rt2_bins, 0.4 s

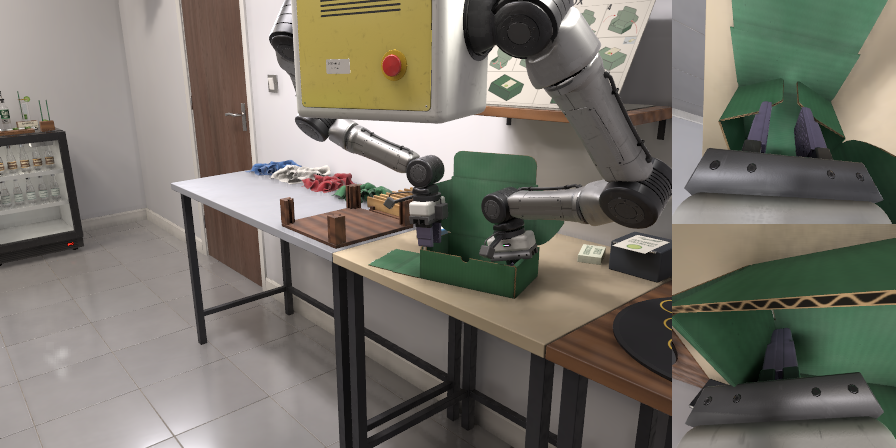R 333 -139 20, 0 -26 -97, -2 96 -26, 0. L 326 89 76, -2 -9 -100, 100 0 -2, 31. Base. Camera -901 -558 540, 76 58 -29, 60 -80 -4

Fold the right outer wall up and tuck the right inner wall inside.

0 127 128 128 128 128 128 253 128 127 134 128 130 128 170 128 128 128
